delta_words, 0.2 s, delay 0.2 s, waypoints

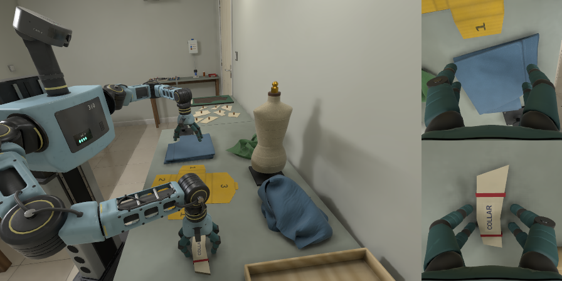R -66 550 376, 0 100 0, 100 0 10, 61, tips 19 -39 131, 19 38 131, -19 38 131, -19 -39 131. L -145 433 903, 0 100 0, -99 0 17, 112, tips 19 66 131, 19 -66 131, -19 -66 131, -19 66 131. Base. Camera 564, -3 45 89, 100 6 0

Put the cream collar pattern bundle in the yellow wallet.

R left 1 down 2 tipaway 0 close 10t500509500i500493500m500492500r500509500 L right 0 tipaway 0 B500500500
